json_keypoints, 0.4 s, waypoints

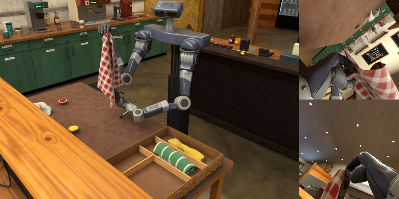R 480 -133 596, 67 74 -11, 7 8 99, 0, tips 15 43 122, 20 57 125, 4 54 124, -13 50 122, -27 52 110. L 465 -88 207, -8 -64 77, 10 76 64, 47, tips 15 -16 124, 21 -78 125, 4 -78 125, -13 -78 122, -27 -81 109. Base. Camera 1497 1201 964, -65 -62 -44, -69 72 0
{"right": {"points": [399.9, -221.0, 608.5, 479.4, -133.4, 585.8, 480.8, -131.8, 605.7], "thumb": [14.5, 43.2, 122.4], "index": [20.0, 56.7, 125.4], "middle": [4.3, 54.0, 124.5], "ring": [-12.5, 49.8, 121.8], "little": [-27.3, 51.6, 109.6]}, "left": {"points": [474.3, -11.0, 115.5, 468.5, -62.1, 228.9, 462.1, -112.9, 186.0], "thumb": [14.9, -16.1, 124.3], "index": [20.9, -77.8, 125.4], "middle": [4.2, -77.9, 125.4], "ring": [-12.6, -78.4, 121.7], "little": [-27.1, -80.7, 109.1]}, "base": [0.0, 0.0, 0.000]}

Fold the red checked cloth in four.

{"right": {"points": [399.9, -221.1, 608.5, 479.4, -133.5, 585.8, 480.8, -131.9, 605.7], "thumb": [18.2, 65.0, 112.0], "index": [20.0, 41.6, 119.3], "middle": [4.6, 47.6, 121.5], "ring": [-12.6, 50.1, 121.8], "little": [-27.2, 51.6, 109.6]}, "left": {"points": [471.3, -18.7, 122.9, 465.5, -70.1, 236.2, 459.2, -120.7, 193.4], "thumb": [15.0, -16.0, 124.3], "index": [20.9, -77.1, 125.4], "middle": [4.2, -78.0, 125.3], "ring": [-12.6, -78.3, 121.7], "little": [-27.2, -80.7, 109.1]}}
